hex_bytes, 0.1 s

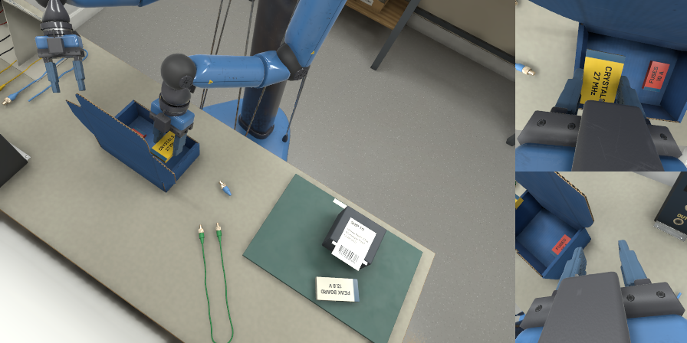R -384 784 589, 16 62 -77, -98 1 -20, 50. L -124 819 460, -16 95 -26, -84 1 55, 51. Base. Camera 1754, 12 89 43, 99 -13 0

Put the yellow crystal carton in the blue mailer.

80080080080080080076B81794981A800800800890800800800
